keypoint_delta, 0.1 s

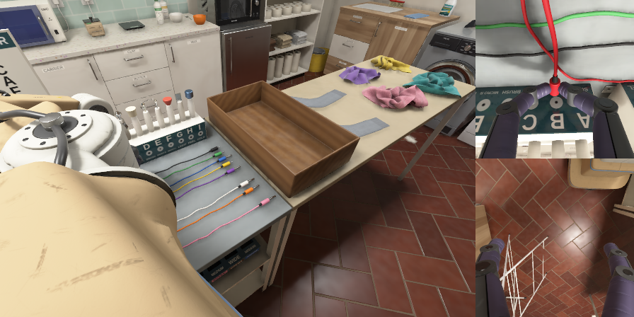R 497 339 -185, 0 100 0, -57 0 82, 126, tips 0 -74 146, 0 74 147. L -365 541 508, -26 89 37, -83 0 -56, 7, tips 0 12 145, 0 -12 146. Base. Head 55 44. Camera 591, 0 70 72, 100 0 0

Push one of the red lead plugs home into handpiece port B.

R500500500t500500500 L499500504504499501492499494t500488494i500518491 B500500500 E499500
